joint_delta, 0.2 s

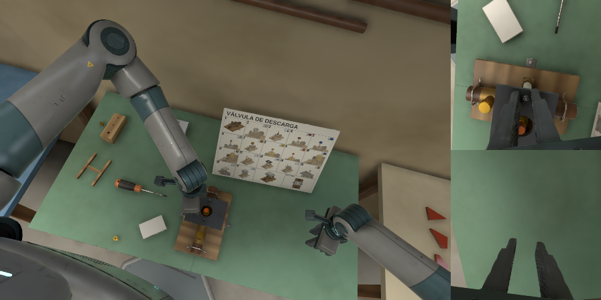R joints 85 72 -121 118 69 -60 -30, 427 -434 148, 0 0 -100, 99 -12 0, 31. L joints 89 2 -129 118 70 -54 -124, 372 -24 139, -5 -2 -100, 90 43 -5, 18. Torso joints 926. Base. Camera 165 -131 1037, 45 8 -89, 36 -93 10

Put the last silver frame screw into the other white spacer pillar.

L513487484496510522373500 B500500500
